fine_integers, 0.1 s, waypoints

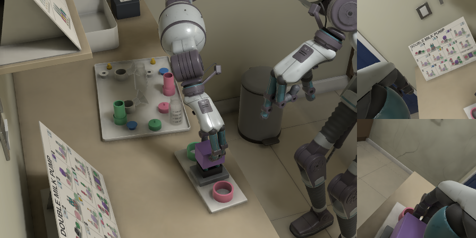R 709 66 126, 1 2 -100, 12 99 3, 52, tips 22 22 153, 34 94 154, 9 94 154. L 645 295 413, 0 0 -100, -100 0 0, 83, tips 22 14 152, 22 -126 154, 8 -54 93. Base. Camera 1371 1058 1213, -38 -67 -64, -87 50 -1
70898,6632,12619,1827,31242,393,5162,2201,2195,15297,3401,9386,15439,924,9408,15428,64464,29525,41333,-22212,22193,-48,8310,2153,1378,15186,2193,-12551,15409,813,-5393,9308,0,0,0

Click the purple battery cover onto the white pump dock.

70889,6630,12247,1880,31351,349,3702,2548,5692,14397,3237,7595,15107,781,7717,14986,64438,29576,41374,-22217,22207,9,8397,2152,1366,15190,2175,-12960,15252,818,-5382,9388,14,-2,-2
